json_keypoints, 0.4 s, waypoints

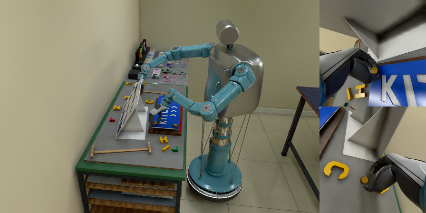R 607 -312 883, 0 0 -100, 75 67 0, 43, tips 15 18 124, 24 76 125, 6 75 125. L 551 112 897, 0 0 -100, -96 -27 0, 18, tips 16 -28 124, 24 -60 125, 6 -62 125. Base. Camera 811 1461 1820, -18 -85 -50, -98 19 2
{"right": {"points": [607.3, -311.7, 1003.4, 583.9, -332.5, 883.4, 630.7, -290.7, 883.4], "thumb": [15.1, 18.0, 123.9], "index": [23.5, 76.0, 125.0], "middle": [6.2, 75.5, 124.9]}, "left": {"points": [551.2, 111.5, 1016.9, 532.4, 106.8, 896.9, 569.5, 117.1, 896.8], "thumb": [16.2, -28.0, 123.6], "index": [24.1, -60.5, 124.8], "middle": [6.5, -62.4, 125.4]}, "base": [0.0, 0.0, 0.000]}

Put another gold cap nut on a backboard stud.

{"right": {"points": [606.9, -311.6, 1003.8, 583.5, -332.6, 883.8, 630.5, -290.6, 883.8], "thumb": [15.2, 17.7, 123.9], "index": [23.5, 76.1, 125.0], "middle": [6.3, 75.1, 124.8]}, "left": {"points": [549.5, 110.7, 1017.9, 538.9, 117.3, 897.9, 559.0, 104.6, 897.8], "thumb": [17.3, -41.6, 119.8], "index": [22.6, -53.2, 122.4], "middle": [5.6, -55.3, 122.6]}, "base": [-0.1, -0.1, 0.000]}
